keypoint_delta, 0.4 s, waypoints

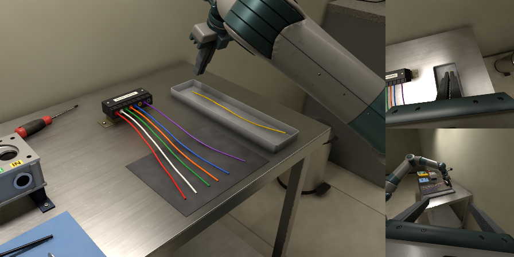R 599 234 1157, -91 32 -26, -24 12 96, 128. L 31 449 1009, -26 91 33, 79 0 62, 4. Base. Camera 542, 1 55 84, 100 -3 0

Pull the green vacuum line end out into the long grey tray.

R500500500501501501501500501 L480501460501500501494500495 B500500500
